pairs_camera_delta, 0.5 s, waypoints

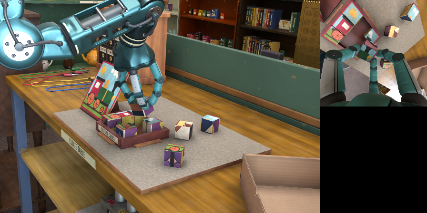R -35 -12 914, 23 89 40, 79 8 -61, 32, tips 0 -44 153, 12 7 152, -12 7 152. Base. Camera 406, 4 -94 -33

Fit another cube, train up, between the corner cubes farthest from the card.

position x=-3 y=+18 z=+8 rotation rx=-2.8 ry=+10.9 rz=+21.0 grip=-14 thumb thumb_x=+0 thumb_y=+6 thumb_z=-1 index index_x=-2 index_y=-1 index_z=-1 middle middle_x=+3 middle_y=-2 middle_z=-1 | base forward=+1 left=+0 turn_left=+0.0
